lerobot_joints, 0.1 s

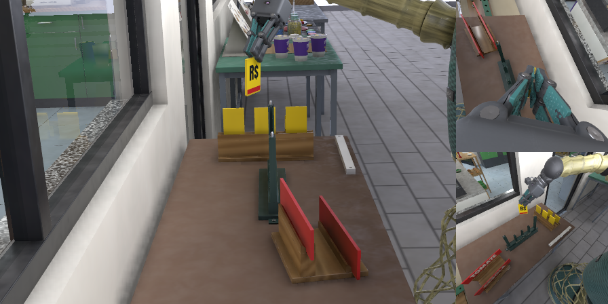R joints 109 29 92 109 91 60 27, 713 139 345, 38 52 -76, 84 -55 3, 5. Torso joints 578. Camera 708 1708 611, 5 -95 -31, -100 -4 -4
{"j1.pos": 109.4, "j2.pos": 29.5, "j3.pos": 92.2, "j4.pos": 108.6, "j5.pos": 90.7, "j6.pos": 59.8, "j7.pos": 27.3, "grip.pos": 4, "t1.pos": 577.7}

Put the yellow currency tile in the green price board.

{"j1.pos": 106.7, "j2.pos": 25.6, "j3.pos": 94.6, "j4.pos": 105.2, "j5.pos": 95.1, "j6.pos": 58.7, "j7.pos": 18.0, "grip.pos": 0, "t1.pos": 577.4}
